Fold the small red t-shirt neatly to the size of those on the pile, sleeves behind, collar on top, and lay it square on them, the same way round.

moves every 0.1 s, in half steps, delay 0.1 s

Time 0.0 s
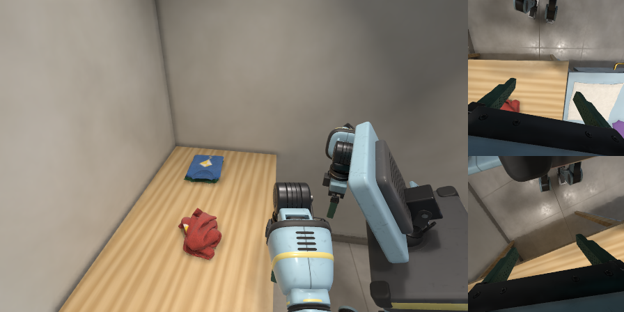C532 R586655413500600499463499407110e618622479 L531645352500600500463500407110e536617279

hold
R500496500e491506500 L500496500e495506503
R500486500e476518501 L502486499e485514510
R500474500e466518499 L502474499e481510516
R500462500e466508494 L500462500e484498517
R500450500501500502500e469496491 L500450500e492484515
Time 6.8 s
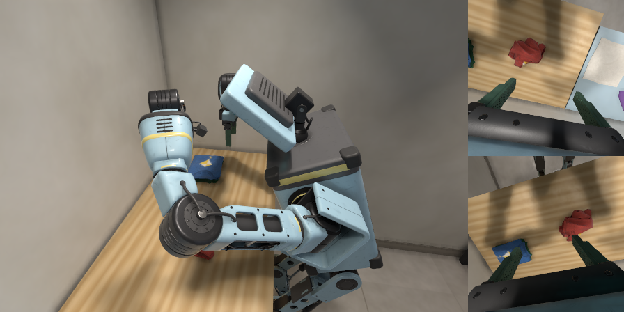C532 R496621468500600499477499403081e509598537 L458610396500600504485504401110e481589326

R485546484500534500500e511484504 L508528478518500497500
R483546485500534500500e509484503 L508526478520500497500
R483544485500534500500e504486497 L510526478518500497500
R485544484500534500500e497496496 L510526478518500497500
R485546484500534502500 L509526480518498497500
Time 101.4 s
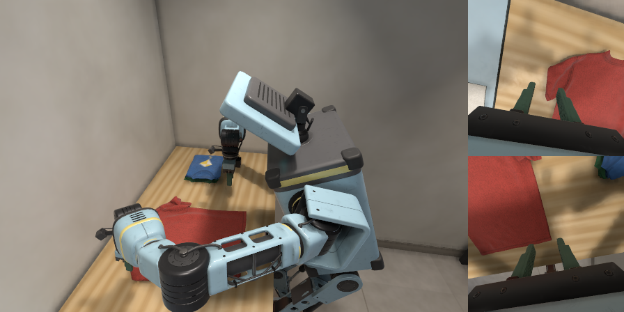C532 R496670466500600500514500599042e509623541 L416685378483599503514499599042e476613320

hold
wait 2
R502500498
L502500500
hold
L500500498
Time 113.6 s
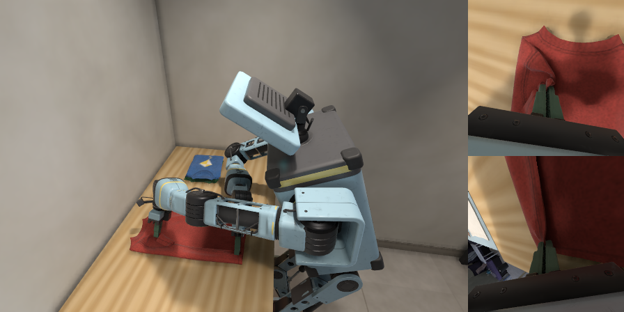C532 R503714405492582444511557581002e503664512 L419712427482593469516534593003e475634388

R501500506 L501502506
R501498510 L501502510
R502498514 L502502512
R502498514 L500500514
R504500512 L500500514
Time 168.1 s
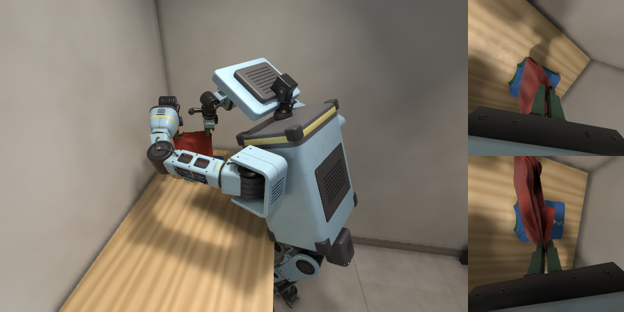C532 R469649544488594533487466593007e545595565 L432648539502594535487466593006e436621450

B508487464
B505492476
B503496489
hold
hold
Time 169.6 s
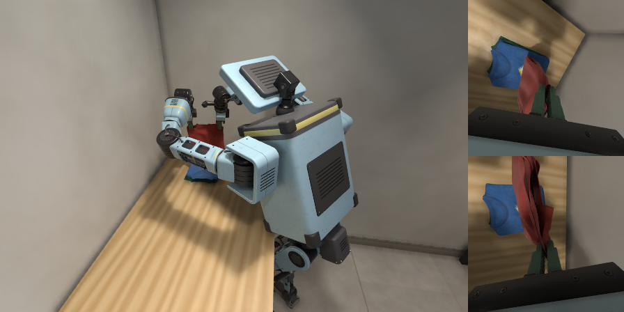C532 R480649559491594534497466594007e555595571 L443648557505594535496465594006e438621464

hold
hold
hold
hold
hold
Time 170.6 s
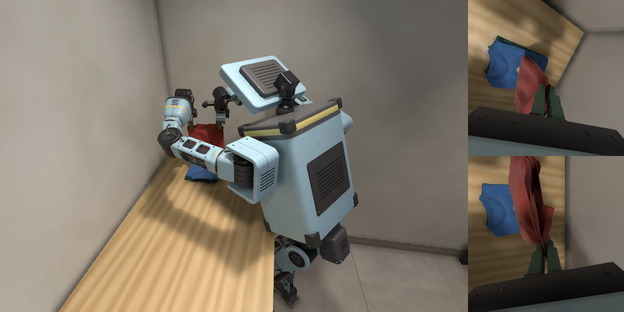C532 R480650561492593535498464593007e555596572 L443649560506593536497464593006e439621467

R504510522506504500500 L501508528506506500500
R504510522506504500500 L501510528506504500500
R502510521503506500500 L503508530504504501500
R502510521503506500500 L501510528503504500500
R501510523504504501500 L501508528504506501500
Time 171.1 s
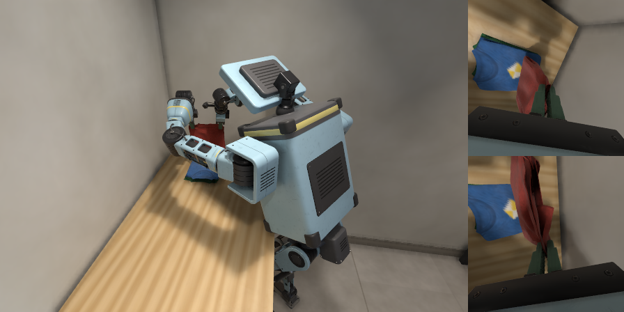C532 R481653567494592539502461592007e556598573 L443652568508592539502461592006e443622473

R501510523504504501500 L503510527504506501500
R502510521506506500500 L503510527504504501500
R502508521506506500500 L501508528506504500500
R502510521503504500500 L501508528504506498500
R502510521503504500500 L501510528503504500500
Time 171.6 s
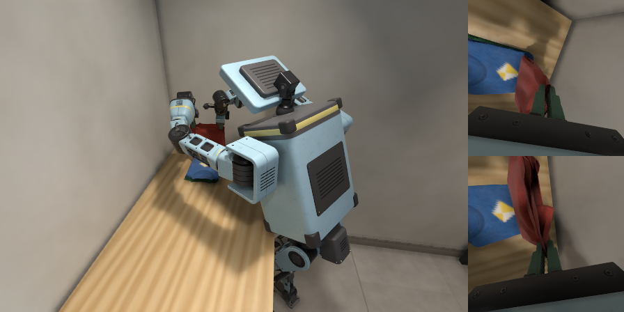C532 R482655573496590543506457590007e556599574 L444654576510590542506457590006e448623479

R502510521504506501500 L503510527504504501500
R501506517 L502506521504504501500
R502504513503504500500 L501504514
L500502508
R500502500
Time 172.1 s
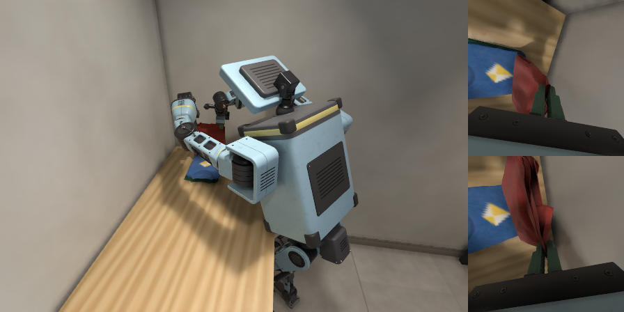C532 R482657578498589546510455589007e557600574 L445656582512589544509455589006e452623483

hold
R500500500
hold
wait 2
L499498499500502500500
hold
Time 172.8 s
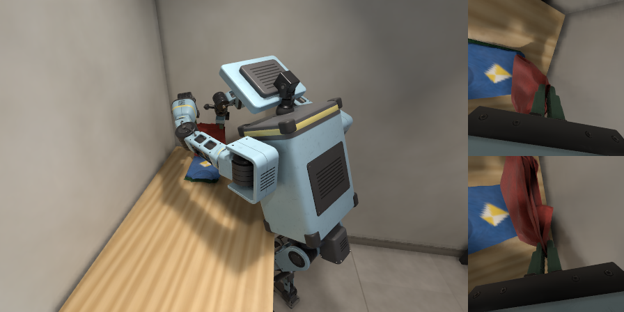C532 R482658578498589546510455589007e556600574 L445657582511589544509455589006e452623483

hold
hold
hold
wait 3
L500500503
R497498506 L499500507
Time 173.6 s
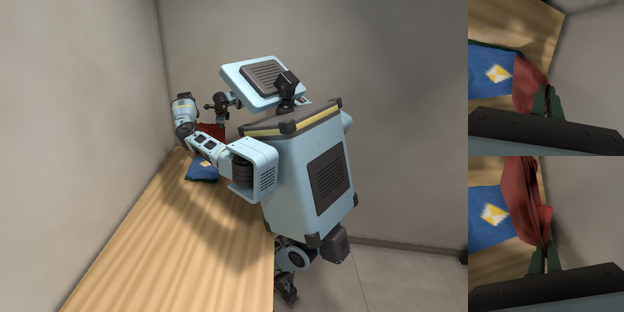C532 R482658578498589546510455589007e556600574 L444656582512589544509455589006e452622483

R495498512501500499500 L495498512503500500500
R495498514 L495496514
R495498514503500500500 L494496513503498500500
R496496513 L495496514
R496496513 L495498514501500501500
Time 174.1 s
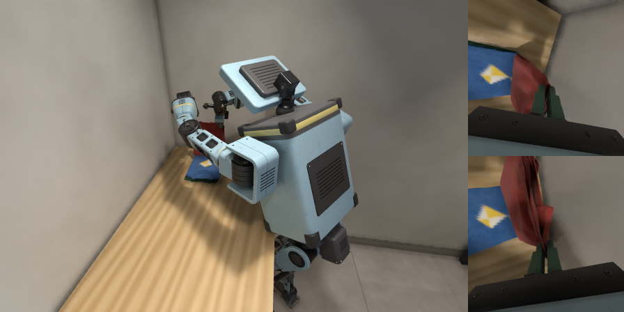C532 R481657581498588547509453588007e556600574 L443656585512588546508453588006e456621487

L498498509501500501500
hold
R498506496 L497506497
R498514493503500500500 L498516493
R498524490 L498524490503500500500
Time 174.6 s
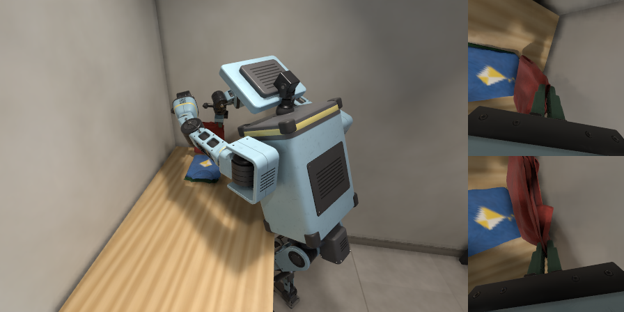C532 R480658582498588548509453588007e555601573 L443657586511588546509453588006e457621487

R498528487503500500500 L496530486
R498526479503500500500 L496528480503500500500
R497522473503500500500 L497522473503500500500
R497518470504500498500 L498518469504500498500
R496516469 L497518468
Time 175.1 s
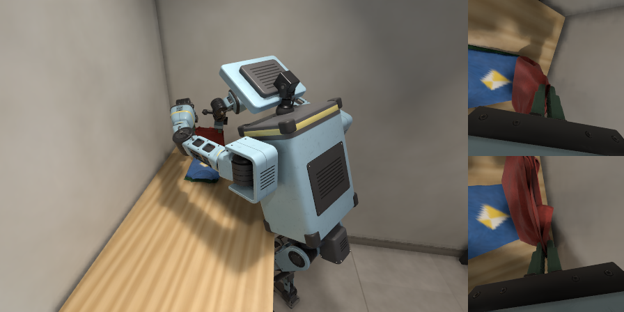C532 R480665576498587550508450586006e552603572 L442664580511586549508450586006e447629477

R497516468503500500500 L496516469503502500500
R497516468503500500500 L496516469503502500500
R497516468503500500500 L497518468503500500500
R496516469503500500500 L497518468504500498500
R497518470504502501500 L497518470
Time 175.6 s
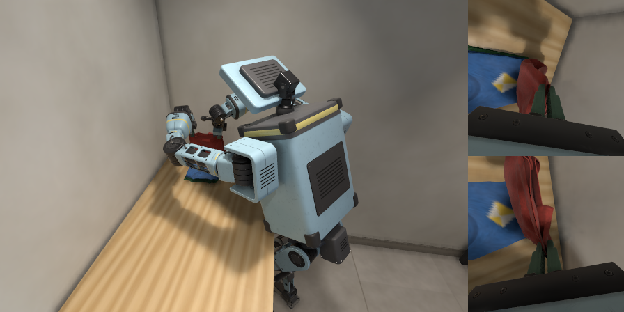C532 R479669567498585552508448585006e548605569 L441668571512585552508447585006e440635467

R497518470506502500500 L497518470503500500500
R497520470 L497518470503500500500
R497520470503500500500 L497522470504500498500
R497520473504500498500 L497522473
R497522473504500498500 L497522473503502500500
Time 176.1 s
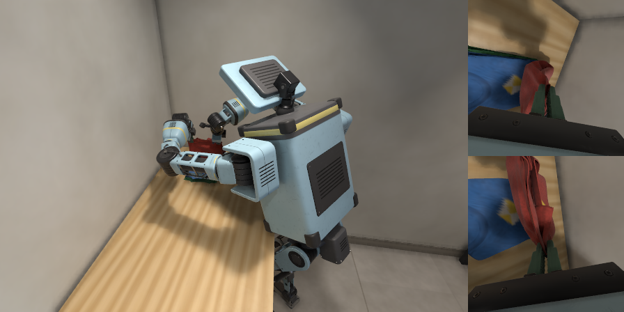C532 R478675559499583555508445583006e543608564 L440674563512583554508445583006e436640457

R497522473504500501500 L497520473506502500500
R499522472504500501500 L499522472506500500500
R499522472504500498500 L497522473
R497522473504500498500 L497524473503500500500
R496524475504500501500 L496524475504500498500
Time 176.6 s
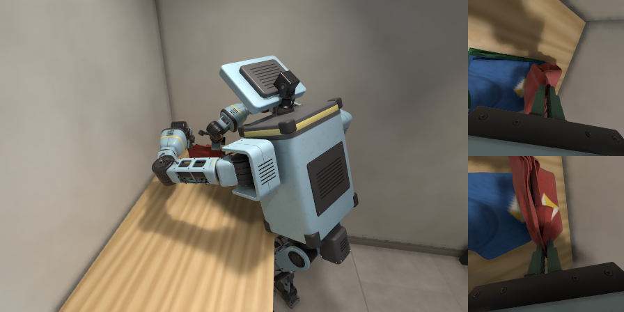C532 R477681552499581559508442581006e538612560 L439680556512581557508442581006e433644447

R497524476504500501500 L496526475504500498500
R497524476504500498500 L497526476506500500500
R499526477504500498500 L500528476
R499528477504500501500 L499526477503500500500
R497526476504500501500 L498526479504500498500
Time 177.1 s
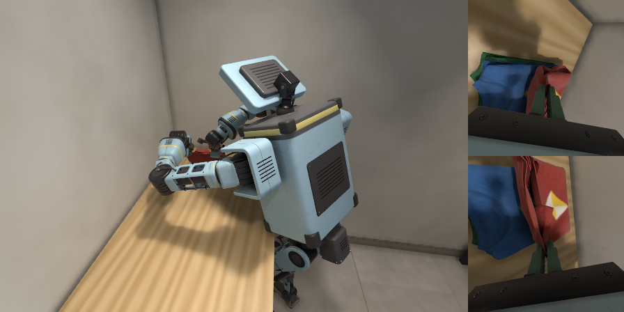C532 R476688546499579562508439579006e534616555 L439687549513579560508439579006e433649439

R499526477504500498500 L497526476504500498500
R499528477504500498500 L497526476506500500500
R498526479504500501500 L498528479
R499528477504500501500 L498528479503502500500
R499530480 L499528480503502500500
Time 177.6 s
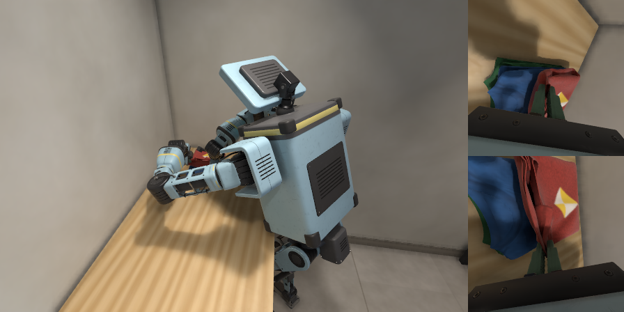C532 R476695540499576565507436576006e530622549 L438694543513576563508436576006e433652431

R498530482503500500500 L499530480503500500500
R498530482504500498500 L498532482503500500500
R498528482e493538483 L499530483504500498500
R499524486503500500500e500540492 L499524486
R501516490e500530494 L499518489503500500500
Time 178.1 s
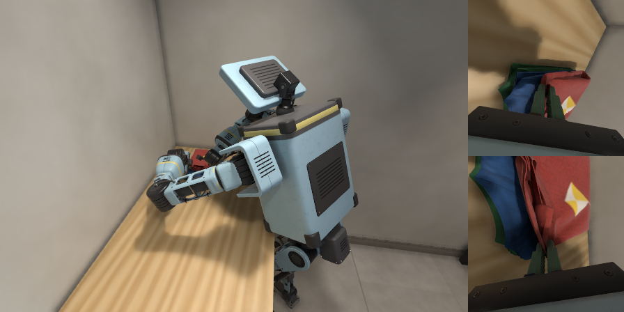C532 R475703535500574567507433574006e528630544 L438702539514574565507433574006e434656425

R500508494 L500508494501500501500
hold
hold
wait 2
R500500500500500500518 L500502500500500500518
hold
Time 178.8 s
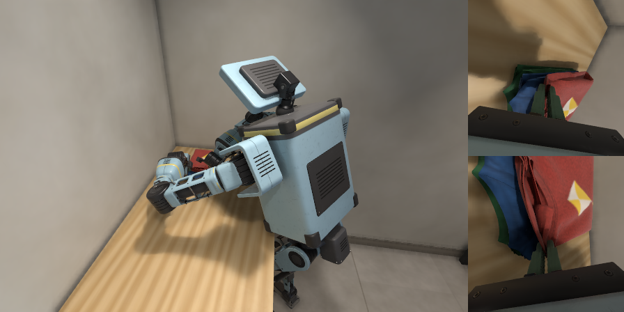C532 R475704534500574567507433574007e528632544 L438703538513574566507433574007e434656424

hold
hold
hold
R500500500
hold
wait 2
